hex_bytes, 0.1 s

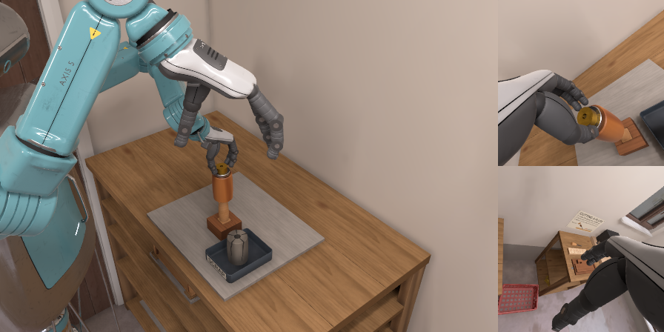R -31 331 516, 0 100 0, 99 0 -12, 96, tips 15 -12 123, 21 106 124, 4 106 125. L -79 758 1062, 0 100 -1, -69 -1 -72, 38, tips 16 -20 124, 24 -73 126, 6 -74 125. Base. Camera 1005, 0 58 81, 100 1 0

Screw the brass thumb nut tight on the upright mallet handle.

8008008008008008000008008008008008008008008008007FE8007F97F77FB5539E07FF7E580080080E800800800800800800800
